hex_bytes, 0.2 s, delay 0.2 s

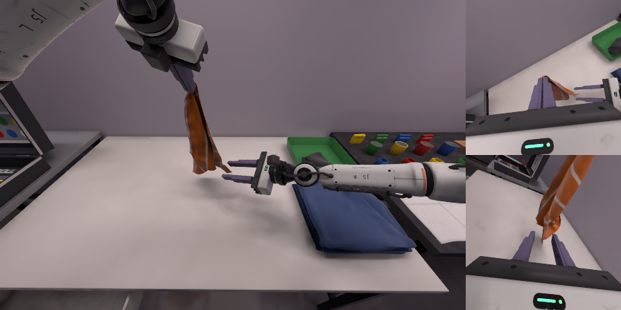R -14 404 395, -82 38 44, 34 -30 89, 45. L -111 119 416, 0 72 70, 94 24 -25, 1. Base. Head 0 40. Camera 1377, 0 64 77, 100 0 0

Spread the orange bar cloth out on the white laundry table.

800800800800800800F62800800800800800800FFF800800800800800
